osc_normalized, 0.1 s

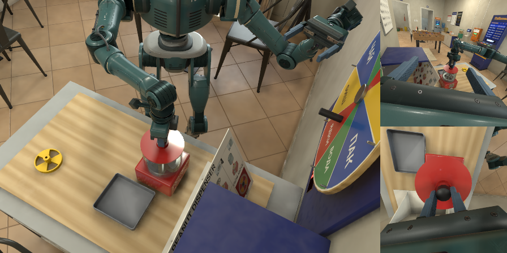R 591 -58 265, -1 0 -100, -98 19 1, 31. L 445 344 512, 56 -82 -7, -83 -56 -8, 110. Base. Camera 1078 -46 1037, -56 8 -82, 5 100 6

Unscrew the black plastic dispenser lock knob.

[0.000, 0.000, 0.000, 0.000, 0.000, 0.341, 0.97, 0.000, 0.000, 0.000, 0.000, 0.000, 0.000, -1.00, 0.000, 0.000, 0.000]
